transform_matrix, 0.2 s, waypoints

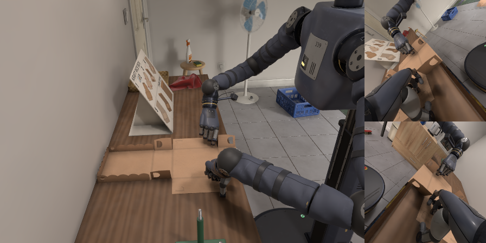R 417 -112 -3, 12 5 -99, -3 100 5, 29, tips 16 16 107, 16 77 107, 6 43 74, -10 41 66, -22 39 60. L 409 151 -2, 12 -4 -99, -2 100 -4, 30, tips 16 -15 107, 16 -78 108, 6 -44 75, -10 -40 66, -21 -39 60. Base. Camera 498 826 636, 3 -87 -50, -100 -1 -5
right matrix: -0.992 -0.032 0.124 0.417 -0.026 0.998 0.050 -0.112 -0.126 0.046 -0.991 -0.003; gripper: 0.029; thumb: 0.016 0.016 0.107; index: 0.016 0.077 0.107; middle: 0.006 0.043 0.074; ring: -0.010 0.041 0.066; little: -0.022 0.039 0.060
left matrix: -0.992 -0.024 0.123 0.409 -0.029 0.999 -0.041 0.151 -0.122 -0.044 -0.992 -0.002; gripper: 0.030; thumb: 0.016 -0.015 0.107; index: 0.016 -0.078 0.108; middle: 0.006 -0.044 0.075; ring: -0.010 -0.040 0.066; little: -0.021 -0.039 0.060
base: 0.000 0.000 0.000

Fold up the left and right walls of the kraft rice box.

right matrix: -0.985 -0.039 0.166 0.417 -0.030 0.998 0.057 -0.118 -0.168 0.051 -0.984 0.001; gripper: 0.028; index: 0.016 0.078 0.107; middle: 0.007 0.043 0.073; little: -0.021 0.039 0.059
left matrix: -0.986 -0.022 0.166 0.409 -0.029 0.999 -0.040 0.141 -0.165 -0.044 -0.985 0.002; gripper: 0.029; thumb: 0.016 -0.016 0.107; index: 0.016 -0.077 0.107; middle: 0.006 -0.043 0.074
